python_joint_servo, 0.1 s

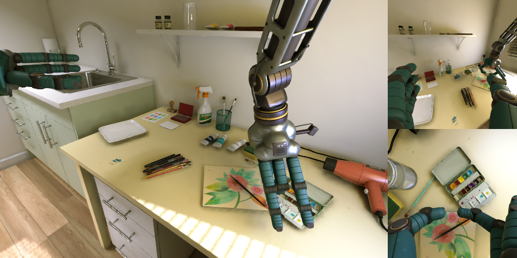R joints 2 65 -1 90 112 -30 25, 770 -202 54, 18 -16 -97, -83 -56 -6, 30, tips 0 -33 208, 37 163 208, 0 25 210, -37 164 207. L joints 67 38 -3 131 85 78 -98, 504 414 358, 88 -46 -10, -46 -89 -1, 202, tips 0 120 232, 37 -117 235, 0 -117 234, -37 -117 234. Torso joints 210. Camera 211 -279 492, 73 52 -45, 58 -81 1
right.servo_j([0.031, 1.136, -0.017, 1.576, 1.947, -0.518, 0.438])
right.gripper.move(0.030)
right.move_thumb(0.000, -0.033, 0.208)
right.move_index(0.037, 0.163, 0.208)
right.move_middle(0.000, 0.025, 0.210)
right.move_ring(-0.037, 0.164, 0.207)
left.servo_j([1.163, 0.664, -0.045, 2.285, 1.479, 1.359, -1.709])
left.gripper.move(0.202)
left.move_thumb(0.000, 0.120, 0.232)
left.move_index(0.037, -0.117, 0.235)
left.move_middle(0.000, -0.117, 0.234)
left.move_ring(-0.037, -0.117, 0.234)
torso.move(0.210)

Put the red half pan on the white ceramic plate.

right.servo_j([0.061, 1.163, 0.022, 1.492, 2.073, -0.616, 0.500])
right.gripper.move(0.022)
right.move_thumb(0.000, -0.029, 0.206)
right.move_index(0.037, 0.161, 0.209)
right.move_middle(0.000, 0.022, 0.208)
right.move_ring(-0.037, 0.159, 0.211)
left.servo_j([1.229, 0.664, -0.068, 2.283, 1.500, 1.411, -1.717])
left.move_index(0.037, -0.117, 0.234)
